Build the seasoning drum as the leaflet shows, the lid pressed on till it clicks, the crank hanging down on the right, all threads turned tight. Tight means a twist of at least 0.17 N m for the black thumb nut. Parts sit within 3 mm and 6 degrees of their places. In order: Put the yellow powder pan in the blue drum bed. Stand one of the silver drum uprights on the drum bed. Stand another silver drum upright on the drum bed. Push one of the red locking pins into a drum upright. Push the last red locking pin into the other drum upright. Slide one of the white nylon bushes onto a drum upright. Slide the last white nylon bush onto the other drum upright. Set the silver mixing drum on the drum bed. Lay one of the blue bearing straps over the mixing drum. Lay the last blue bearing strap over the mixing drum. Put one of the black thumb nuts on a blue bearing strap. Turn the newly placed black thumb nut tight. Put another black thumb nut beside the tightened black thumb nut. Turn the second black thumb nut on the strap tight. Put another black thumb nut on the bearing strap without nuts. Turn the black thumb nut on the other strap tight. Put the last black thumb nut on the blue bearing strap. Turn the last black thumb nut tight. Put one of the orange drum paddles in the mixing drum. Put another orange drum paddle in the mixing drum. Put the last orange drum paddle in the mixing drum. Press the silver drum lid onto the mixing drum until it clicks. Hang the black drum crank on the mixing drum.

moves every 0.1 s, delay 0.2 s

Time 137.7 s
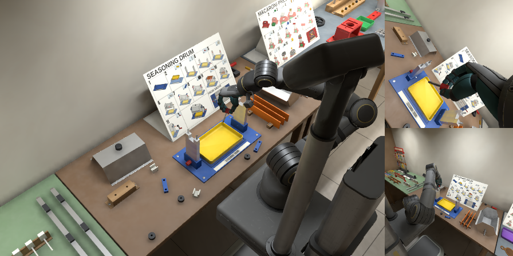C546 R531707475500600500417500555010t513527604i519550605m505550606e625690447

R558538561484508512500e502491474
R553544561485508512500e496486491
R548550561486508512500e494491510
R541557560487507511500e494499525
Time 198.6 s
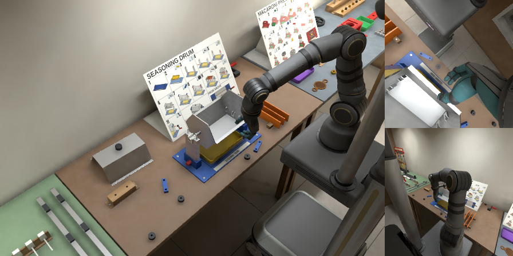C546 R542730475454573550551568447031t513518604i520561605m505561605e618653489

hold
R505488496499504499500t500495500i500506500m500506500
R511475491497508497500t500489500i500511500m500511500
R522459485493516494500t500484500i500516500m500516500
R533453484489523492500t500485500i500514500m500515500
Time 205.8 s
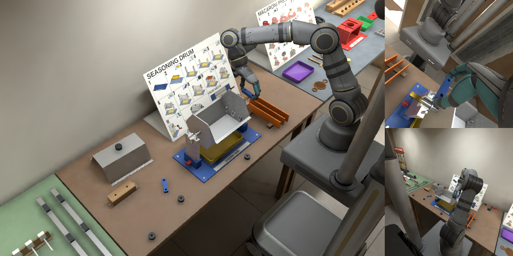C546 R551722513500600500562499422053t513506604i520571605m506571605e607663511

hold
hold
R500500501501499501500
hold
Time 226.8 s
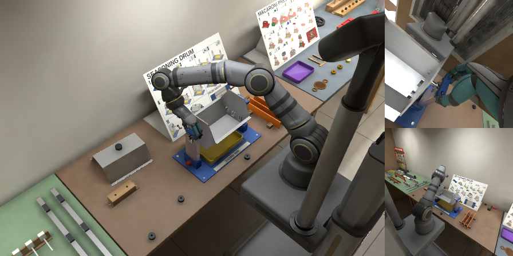C546 R498731471507600505564499423046t513510605i521575605m505564605e551674472

hold
hold
R501501500
hold
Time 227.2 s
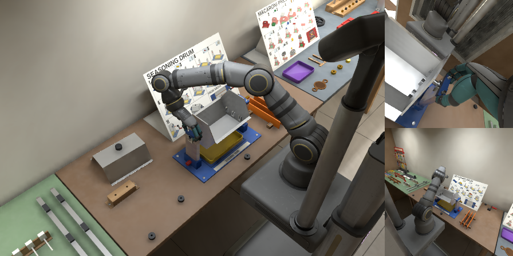C546 R498733471507600504564499423046t513510605i521575605m505564604e551674472

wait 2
Rt502515498i497486499m501500500
Rt501504500i499496500
Rt500499500i500501500m500501500
Rt500499500i500501500m500502500
Rt500499500i500502500m500503500
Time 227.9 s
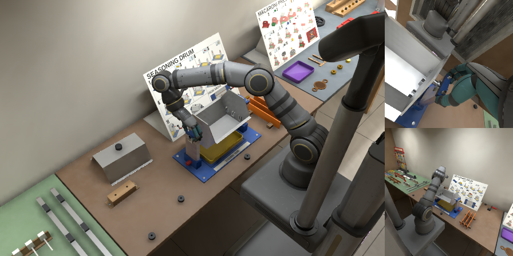C546 R498733471507600505564499423048t513509605i521575605m505564604e551674472

Rt500498500i500502500m500504500
Rt500493500i500506500m500511501
Rt500491500i500507500m500517501
Ri499504500m500516501
Rt500497500i499499500m500508500
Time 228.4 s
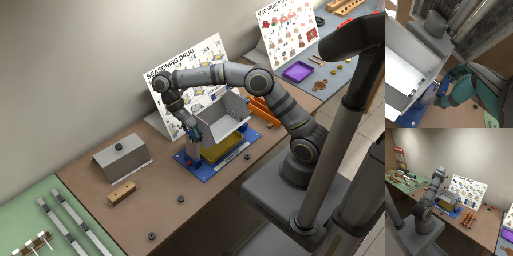C546 R498733471507600504564499423060t513504605i521581605m505572605e551674472

Ri499496500m500499500
R500498501i500496500
R500494501
R501485501
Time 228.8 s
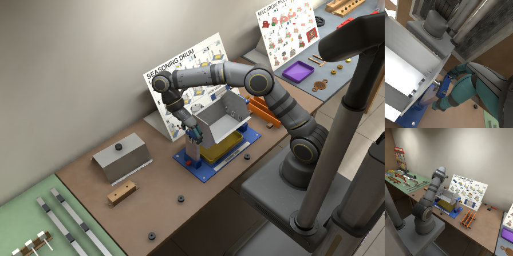C546 R498733471507600505564499423069t513499605i520581605m505581605e551674472

R501478501
R501480501
hold
hold
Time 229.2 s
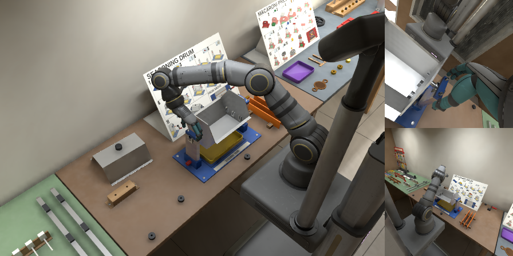C546 R498729471507600505564499423068t513499605i520579605m505580605e552674472

hold
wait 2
Ri500501500m500498500
Rt500497500i498503500m499486497
Rt499494500i495507500m499470485
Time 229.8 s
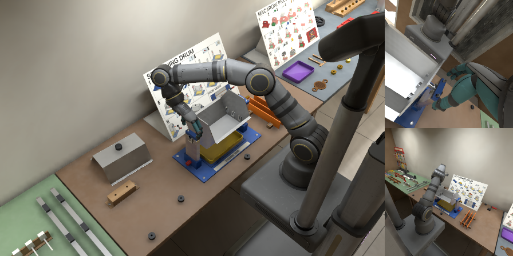C546 R498727471507600505564499423068t513499605i520579605m505580605e552673472

Rt500492499i494508499m500462467
Rt500493498i495505498m501473463
Rt500496499
hold
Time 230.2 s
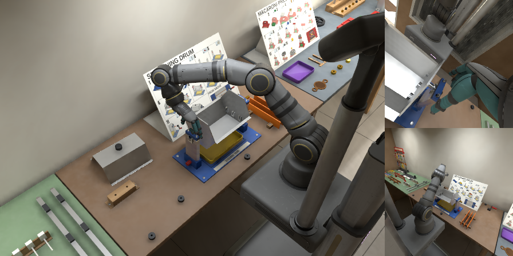C546 R498727471507600505564499423060t513492604i515588604m504542581e552673472

Rm500499496
hold
Ri499500500m500500499
R504496494t500506501i499494500
R509490485499502500500t500511501i500489500
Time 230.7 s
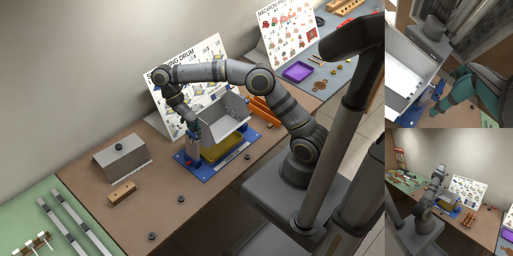C546 R498727471507600505564499423059t512489603i513585605m505536563e552673472

R514490469499505501500t500513501i500489500
R516495453499508501500t500513500i500490500e522472482
R512509441499511502500t500512500i500489500e519474479
R506523433499514502500t500512500i500491500e513481480
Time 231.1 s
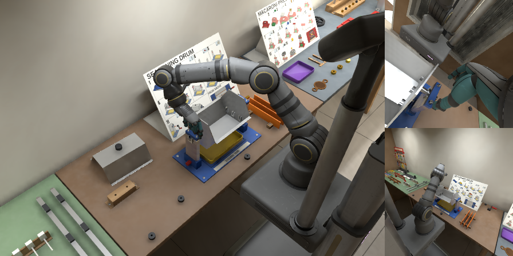C546 R500725466507600504562499421041t513501605i512573605m505536562e554670471

R499537433498516503500t500509500i500496500
R493547436498517503500t500503500i500497500
R487555442498517503500t500502500
R482561449498517503500i500496500
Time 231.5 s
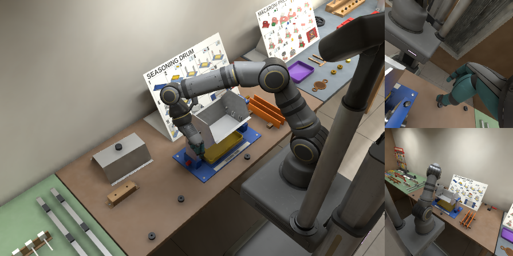C546 R502732446505600502550500413024t513514605i512564606m505536562e559664465

R478563461499515503500t501508499i501491498m500500498
R475562473499514503500t500502500i500498500m500501500
R475554487499511503500i500503500m500500501
R477545498499508503500t500497500m500500501
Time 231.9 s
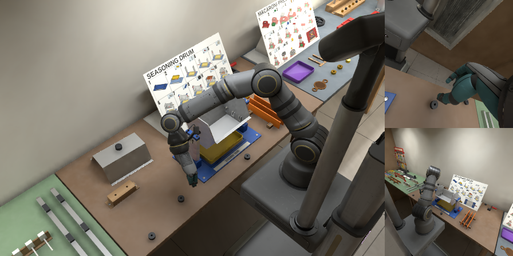C546 R496750430503600501535500406016t513518604i513558605m505536561e553667463

R482532504500505502500t500498500
R488520505500503502500
R494510504500502501500
hold
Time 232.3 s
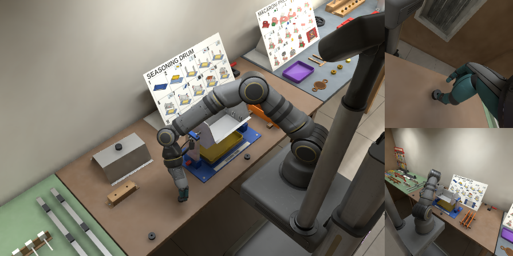C546 R489764429501600500527500404021t513516604i513562605m505537562e545676465

R499501502
hold
hold
hold
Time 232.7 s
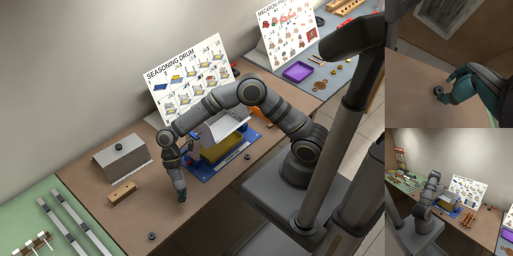C546 R488765429500600500526500403021t513516604i513563605m505537562e544678465

R501501500
R501506501
R500513501
R500517502
R500517502
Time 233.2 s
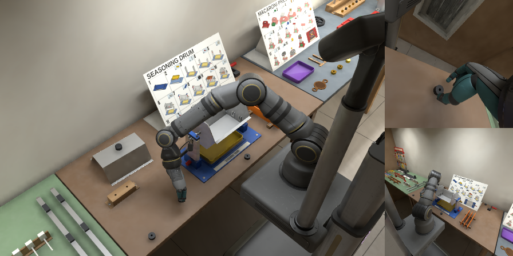C546 R488766429500600500526500403021t513516604i513563605m505537562e544678465

R500512502501501501500
hold
hold
R501500500500500500500
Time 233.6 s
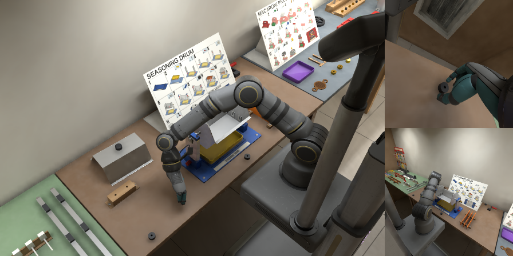C546 R488771430500600500525500403021t513516604i513563605m505537562e542681466

hold
hold
Rt500503500i500498500
R500499501t500505500i500496500
Rt500505500i500496500
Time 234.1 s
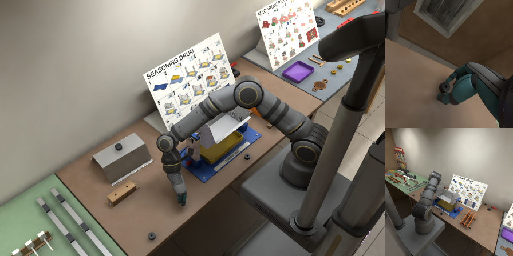C546 R488772430500600500525500403021t513516604i513562605m505537562e542681466

Rt500504500i500496500
Rt500504500i500495500
Rt500504500
Rt500504500i500495500
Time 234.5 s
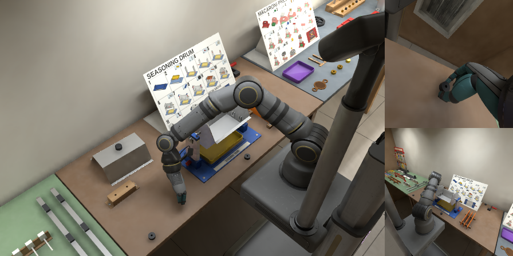C546 R488772430500600500525500403013t513522604i513558605m505536562e542681466

Rt500503499i500496499
Rt500508497i501491497m500500498
Rt501513496i502487496m500500497
R501497501
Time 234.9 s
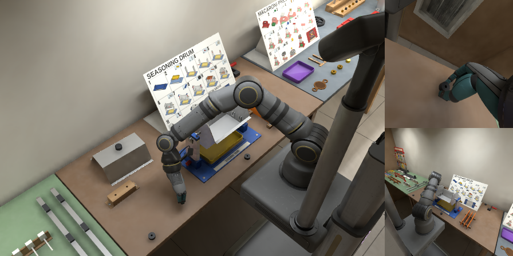C546 R488772430500600500525500403011t513523605i513556605m505536562e542681466

R501486501m500500497
R501470501499501500500t501513497
R501450505499505500500t501511497i501490497m500500497
R502434511500509500500t501506499i500494499
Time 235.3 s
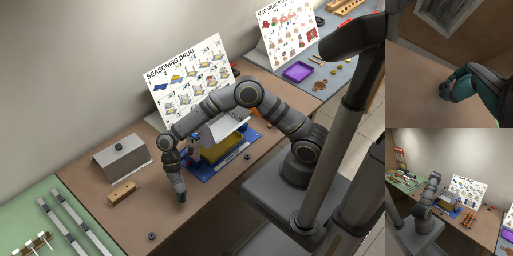C546 R488770430500600500525500403009t512524604i513554605m505537558e543680466

R504424521500514500500t501505499i500496499m500500497
R506421531500517500500t502506498i501494498e541461494
R508424543499520499500t502508498i501492498m500500498
R510429553499521499500t501509498i501491498m500501498
